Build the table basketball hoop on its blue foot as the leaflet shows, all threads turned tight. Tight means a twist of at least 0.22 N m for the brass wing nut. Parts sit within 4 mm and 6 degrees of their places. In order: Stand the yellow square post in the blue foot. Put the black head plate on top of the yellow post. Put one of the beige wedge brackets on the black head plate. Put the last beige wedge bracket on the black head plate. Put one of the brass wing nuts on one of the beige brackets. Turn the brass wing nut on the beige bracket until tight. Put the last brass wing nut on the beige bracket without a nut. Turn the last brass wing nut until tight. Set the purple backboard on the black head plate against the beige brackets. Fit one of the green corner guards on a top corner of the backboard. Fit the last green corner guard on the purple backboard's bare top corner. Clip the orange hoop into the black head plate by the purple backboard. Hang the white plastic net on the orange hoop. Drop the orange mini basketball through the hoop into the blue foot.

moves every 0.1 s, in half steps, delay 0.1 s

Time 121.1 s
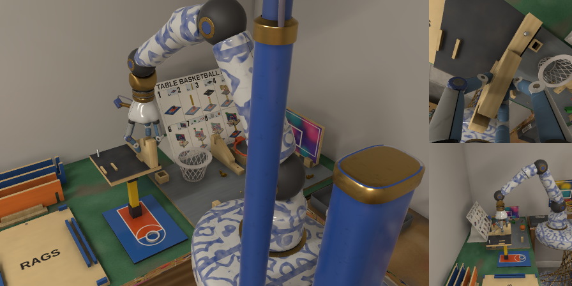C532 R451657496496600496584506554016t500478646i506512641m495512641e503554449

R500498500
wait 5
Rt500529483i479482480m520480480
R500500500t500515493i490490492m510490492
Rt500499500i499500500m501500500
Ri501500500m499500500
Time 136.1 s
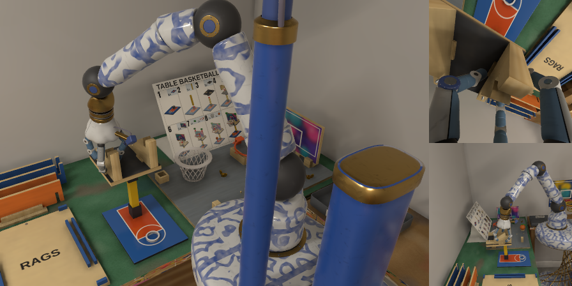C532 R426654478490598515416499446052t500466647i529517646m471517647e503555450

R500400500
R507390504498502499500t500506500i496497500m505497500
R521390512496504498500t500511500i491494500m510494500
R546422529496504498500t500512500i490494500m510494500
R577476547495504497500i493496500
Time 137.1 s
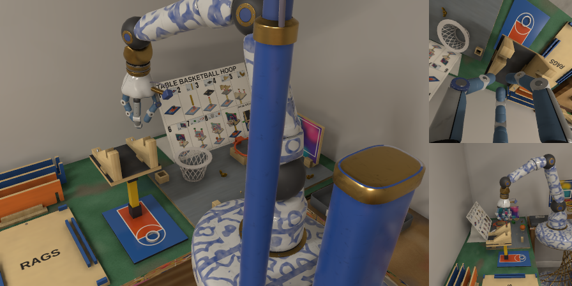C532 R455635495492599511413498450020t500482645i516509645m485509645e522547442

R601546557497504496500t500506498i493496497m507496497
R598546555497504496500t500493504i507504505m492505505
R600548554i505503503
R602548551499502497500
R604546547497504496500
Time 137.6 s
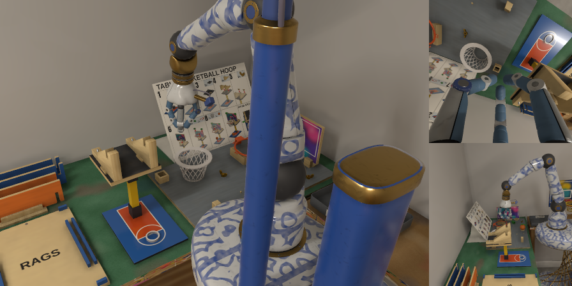C532 R482648510493599509412498453019t500482647i515508646m485508646e527547446

R606546543496504498500
R605546541498504499500
R607548535497504496500
R609548532497504496500
R611546528499504497500
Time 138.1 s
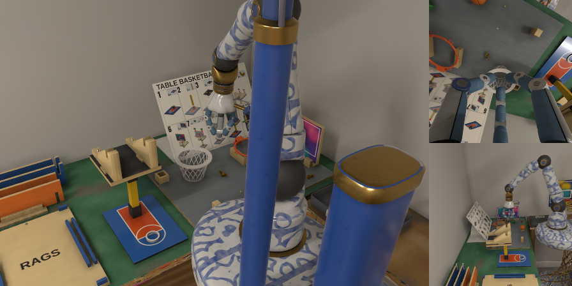C532 R511661521495600505410498456022t500481647i516509647m484509647e532550456

R612546522499504497500
R611546519497504496500
R611546519497504496500
R614548518
R612546517499504497500
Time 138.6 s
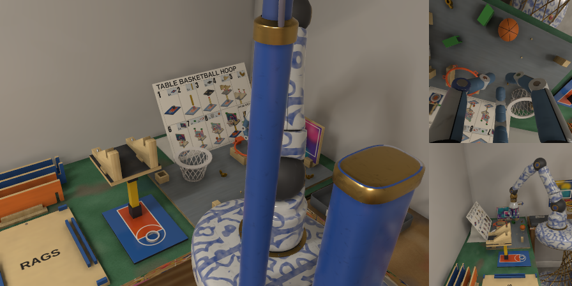C532 R541674527497600503409499459022t500481647i516509647m484509647e542556468

R612546517497504496500
R611546519497504496500
R609550518499504497500
R604554516499504497500
R581554513
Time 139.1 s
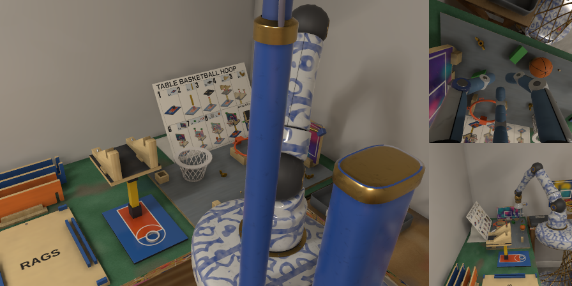C532 R571687532499600501407499462022t500481647i516509647m484509647e557567479

R551552510499502497500
R524540505
hold
R500502500
hold
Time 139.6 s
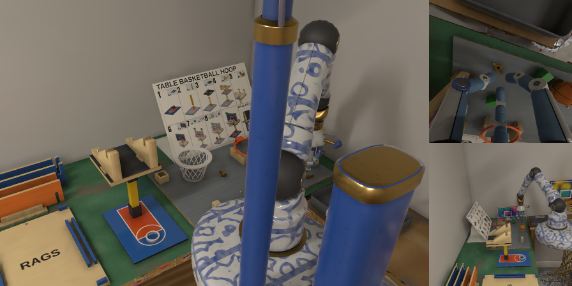C532 R581697534500600500407500464022t500481647i516509647m484509647e562574483

hold
R499514502500496500500
R499526502500492500500
R499534502500492500500
R497534501500494500500
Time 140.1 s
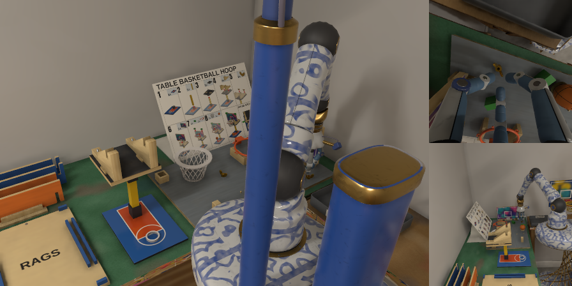C532 R581701534500600500408500460022t500481647i516509647m484509647e563577485

R497530501
R499522502
R500512500
hold
hold
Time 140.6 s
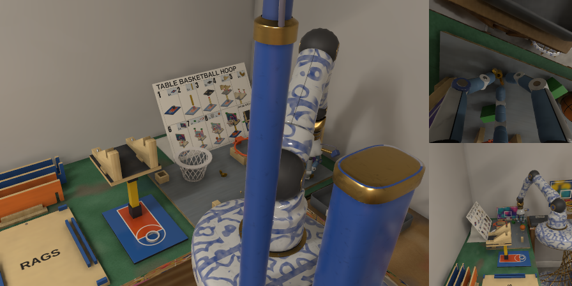C532 R581707534500600500409500458022t500481647i516509647m484509647e564580488

Rt500504500i498499500m503498500
Rt500506500i496498500m505497500
Rt500506500i496498500
Rt500506500i495497500m505497500
Rt500501500i499500500m505497500
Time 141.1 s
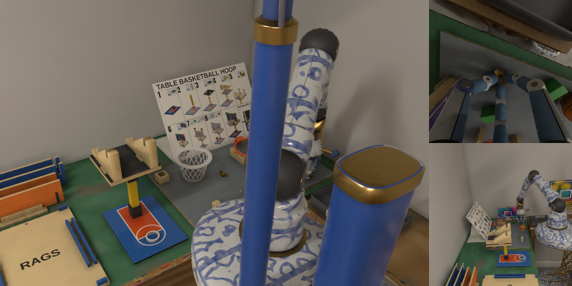C532 R581706534500600500409500458012t500487647i513508647m489507647e564580488

Rt500500499m505497499
Rm505497500
Ri500499499m505497500
Rt500506498i494495497m504498497
Rt500510496i489493494m508495493
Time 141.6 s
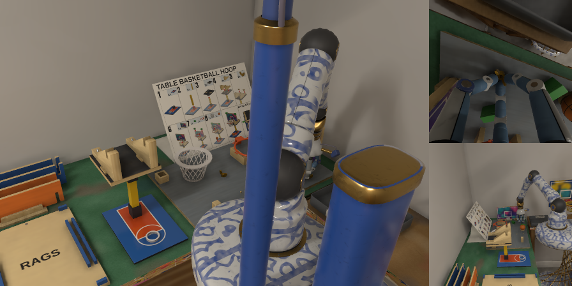C532 R581706534500600500409500458006t500487646i513508647m495503647e564580488

Rt500512494i485491491m511494491
Ri486491492
R498498499
R500488500t500508496
R500478500
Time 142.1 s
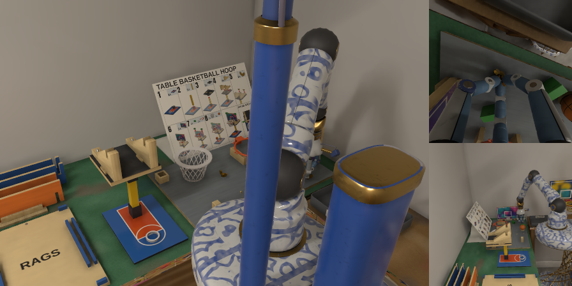C532 R581705534500600500409500458001t500491645i511507646m496502644e563579487

R500472500
R500474500
R500484500
hold
hold
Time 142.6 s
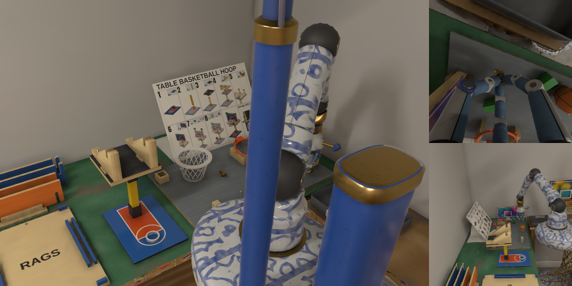C532 R581700534500600500409500458002t500491645i511507646m496501644e563576485

R475492501500494500500
R448482501501486498500
R423472502501478498500
R407466503500474500500
R397462505502472501500
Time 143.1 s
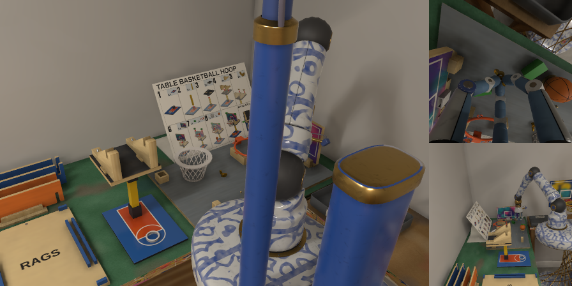C532 R566695535501600501416501446002t500491645i511507646m496501644e555571483

R393462505502472501500
R393462505500470500500
R394462506500470500500
R393462505502472501500
R392462502502472501500
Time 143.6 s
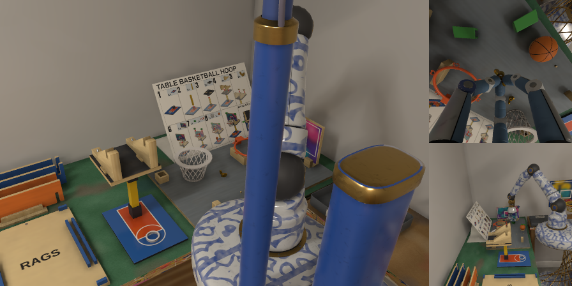C532 R537685536501600502434502425001t500491645i511507646m496501644e542564478

R393462500503470499500
R393462496501470498500
R394462492500470500500
R394462488500470500500
R394462483502470501500
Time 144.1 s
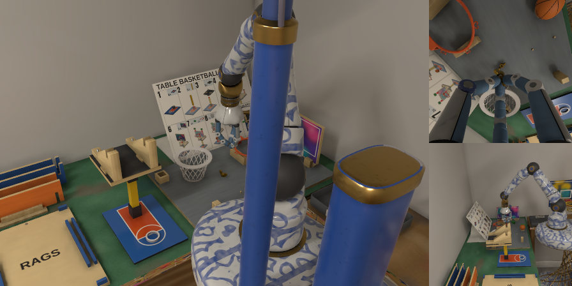C532 R508675534501600504457504410001t500491645i511507646m496501644e531560474

R394460479503470499500
R397462474501470498500
R398462472500470500500
R399462470502472501500
R401462465501472498500
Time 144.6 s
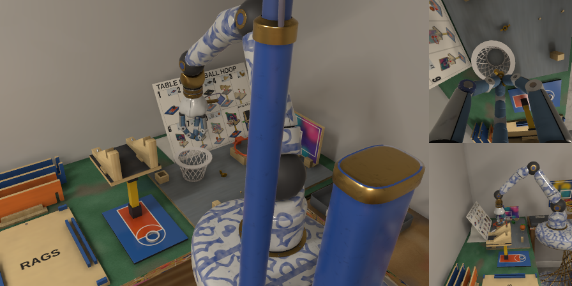C532 R479664527501600506484506402001t500491645i511507646m496501644e522558470

R399462461501470498500
R398462463501470498500
R400462464501472498500
R400464464503472499500
R402470463503470499500
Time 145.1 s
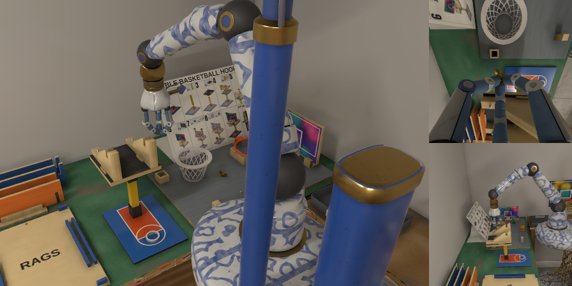C532 R452654517501600508511508401001t500491645i511507646m496501644e512560467

R409480464501470498500
R430500474500472500500
R456518485500478500500
R481518493500488500500
hold
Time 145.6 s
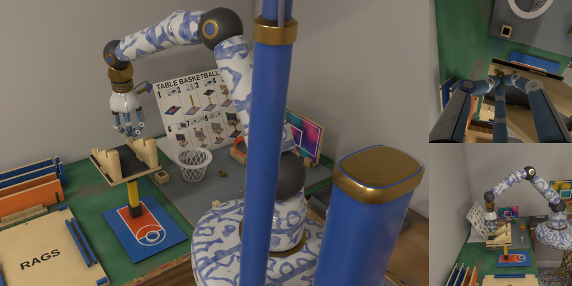C532 R436654511501600508532508406001t500491645i511507646m496501644e503564469

hold
hold
hold
R499500502
R498502504501500503500
R498506504
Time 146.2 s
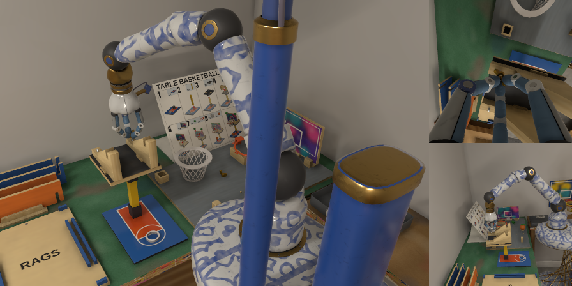C532 R436654511500600509532508406001t500491645i511507646m496501644e503564469

R499506502
R500506500
R500506500
R500506500
R500506500
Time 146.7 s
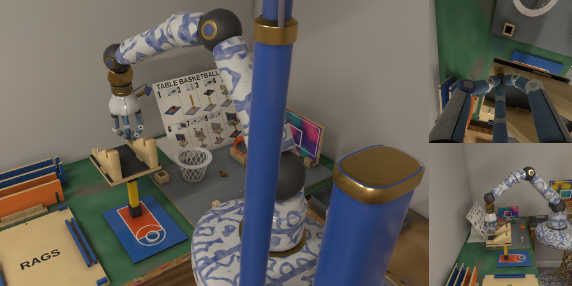C532 R436656511500600509532508406001t500491645i511507646m496501644e503565470

hold
hold
R499500502500522500500
R496500504500550500500
R494500508497580501500
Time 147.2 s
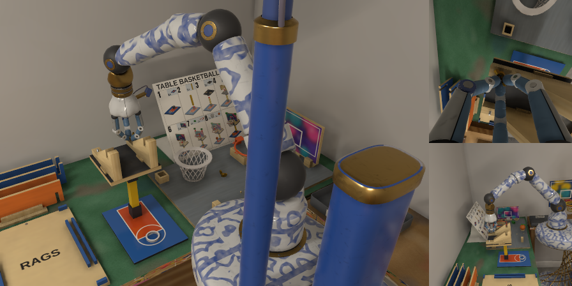C532 R436657511501600509522508403002t500491645i511507646m496502644e501566469

R495500511496600503500
R496500512497610501500
R498500513499612502500
R500500513498614504500
R503500513500614504500
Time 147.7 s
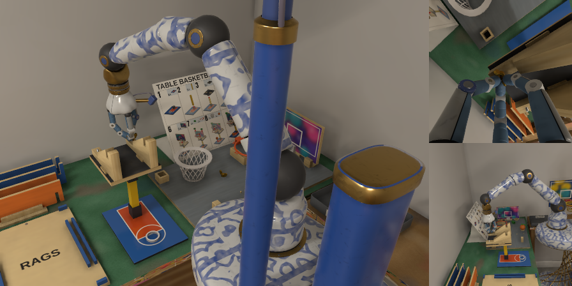C532 R435657514505600503433505426002t500491645i511507646m496502644e495569469

R505500512500612504500
R507500508500612504500
R510500507503614504500
R511500505503614504500
R510500503503614504500e490490475
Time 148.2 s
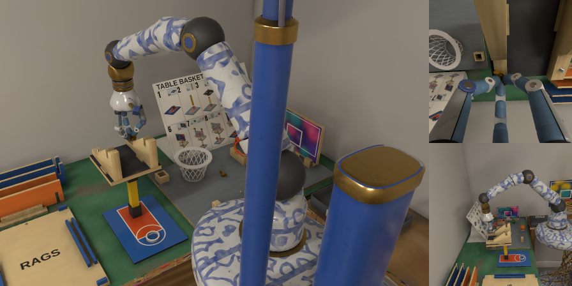C532 R437657516502600499403502522002t500491645i512507647m497502644e493568466

R511500501504612502500
R510500498504612502500
R511500496502612501500
R509500495502614501500i485492491
R507500495503614499500
